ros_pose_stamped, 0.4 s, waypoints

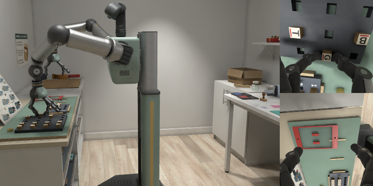R 511 -411 202, -1 -1 -100, -100 -1 1, 100, tips 0 -59 145, 23 101 130, 0 58 147, -23 102 129. L 519 166 50, -5 1 -100, 100 0 -5, 24, tips 0 22 145, 23 -98 133, 0 -19 147, -23 -101 130. Base. Camera 216 1772 454, -15 -97 -19, -99 16 0
right_pose: {position: {x: 0.5115, y: -0.4108, z: 0.2019}, orientation: {x: 0.711, y: -0.703, z: 0.000, w: 0.004}}
right_gripper: {position: 0.0999}
right_thumb: {thumb_x: 0.0000, thumb_y: -0.0594, thumb_z: 0.1454}
right_index: {index_x: 0.0230, index_y: 0.1013, index_z: 0.1304}
right_middle: {middle_x: 0.0000, middle_y: 0.0582, middle_z: 0.1466}
right_ring: {ring_x: -0.0230, ring_y: 0.1022, ring_z: 0.1293}
left_pose: {position: {x: 0.5195, y: 0.1659, z: 0.0501}, orientation: {x: -0.706, y: -0.708, z: 0.015, w: 0.023}}
left_gripper: {position: 0.0236}
left_thumb: {thumb_x: 0.0000, thumb_y: 0.0219, thumb_z: 0.1447}
left_index: {index_x: 0.0230, index_y: -0.0983, index_z: 0.1330}
left_middle: {middle_x: 0.0000, middle_y: -0.0194, middle_z: 0.1466}
left_ring: {ring_x: -0.0230, ring_y: -0.1013, ring_z: 0.1304}
base: {forward: 0.0000, left: 0.0000, turn_left: 0.000}

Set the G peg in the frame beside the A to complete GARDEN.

right_pose: {position: {x: 0.5115, y: -0.4107, z: 0.2019}, orientation: {x: 0.711, y: -0.703, z: 0.000, w: 0.004}}
right_gripper: {position: 0.1000}
right_thumb: {thumb_x: 0.0000, thumb_y: -0.0597, thumb_z: 0.1453}
right_index: {index_x: 0.0230, index_y: 0.1032, index_z: 0.1292}
right_middle: {middle_x: 0.0000, middle_y: 0.0586, middle_z: 0.1469}
right_ring: {ring_x: -0.0230, ring_y: 0.1023, ring_z: 0.1292}
left_pose: {position: {x: 0.5197, y: 0.1658, z: 0.0532}, orientation: {x: -0.706, y: -0.708, z: 0.015, w: 0.023}}
left_gripper: {position: 0.0010}
left_thumb: {thumb_x: 0.0000, thumb_y: 0.0158, thumb_z: 0.1447}
left_index: {index_x: 0.0230, index_y: -0.1031, index_z: 0.1290}
left_middle: {middle_x: 0.0000, middle_y: -0.0115, middle_z: 0.1457}
left_ring: {ring_x: -0.0230, ring_y: -0.1028, ring_z: 0.1294}
base: {forward: 0.0001, left: -0.0001, turn_left: -0.001}
